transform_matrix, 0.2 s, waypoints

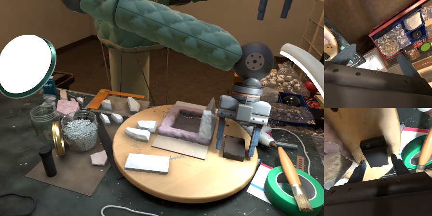R 1039 -166 823, 23 -23 -94, 71 71 0, 66. L 756 215 1069, 0 0 -100, 0 100 0, 110. Camera 1339 -540 1189, -75 42 -51, 47 88 3
right matrix: -0.670 0.706 0.230 1.039 0.666 0.708 -0.233 -0.166 -0.327 -0.003 -0.945 0.823; gripper: 0.066
left matrix: -1.000 0.000 -0.002 0.756 0.000 1.000 0.001 0.215 0.002 0.001 -1.000 1.069; gripper: 0.110

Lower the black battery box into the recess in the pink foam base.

right matrix: -0.670 0.706 0.230 1.039 0.666 0.709 -0.233 -0.166 -0.327 -0.003 -0.945 0.823; gripper: 0.042
left matrix: -1.000 0.000 -0.001 0.756 0.000 1.000 0.001 0.215 0.001 0.001 -1.000 1.069
